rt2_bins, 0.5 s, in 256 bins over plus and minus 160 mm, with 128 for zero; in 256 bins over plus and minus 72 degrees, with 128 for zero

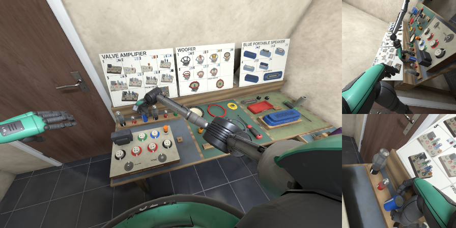R 597 22 79, 0 0 -100, 82 58 0, 44, tips 15 19 124, 23 78 125, 6 78 125, -10 41 65, -21 40 59. L 432 333 240, 52 -7 -85, -28 93 -24, 96, tips 15 12 123, 21 -106 124, 4 -106 125, -13 -107 122, -28 -104 102. Base. Head -14 46. Camera 89 -20 603, 66 -17 -73, -25 -97 1

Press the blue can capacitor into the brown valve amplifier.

0 128 127 124 128 128 128 138 128 121 129 128 130 129 128 129 129 128 128 130 128 128 129 128 128 128 128 128 128 0 128 128 128 128 128 128 128 128 128 128 128 128 128 128 128 128 128 128 128 128
